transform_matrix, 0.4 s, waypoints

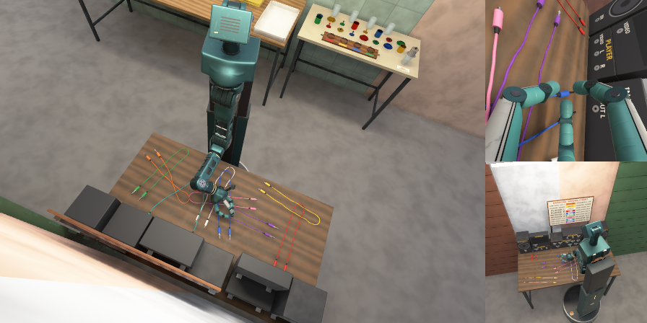R 420 108 79, 59 65 -47, 80 -41 44, 23, tips 0 -20 152, 17 10 152, -17 10 152. Base. Camera 804 85 1374, -48 3 -88, -14 98 11
matrix: -0.093 0.800 0.593 0.420 0.636 -0.410 0.654 0.108 0.766 0.438 -0.471 0.079; gripper: 0.023; thumb: 0.000 -0.020 0.152; index: 0.017 0.010 0.152; middle: -0.017 0.010 0.152
base: 0.000 0.000 0.000

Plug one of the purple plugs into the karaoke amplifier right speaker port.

matrix: -0.300 0.909 0.290 0.420 0.615 -0.048 0.787 0.261 0.729 0.415 -0.545 0.058
